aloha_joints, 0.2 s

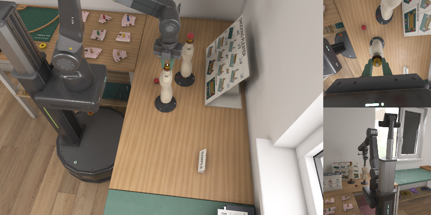R joints -8 24 91 0 65 106, 497 -5 294, 0 0 -100, 99 -15 0, 25. Torso joints 502. Base. Camera 541 -737 1096, -5 54 -84, 99 11 1
[-0.138, 0.414, 1.596, -0.001, 1.133, 1.856, 0.23, 0.502, 0.000, 0.000, 0.000]

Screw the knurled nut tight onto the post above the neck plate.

[-0.138, 0.414, 1.595, 0.000, 1.135, 2.143, 0.13, 0.502, 0.000, 0.000, 0.000]
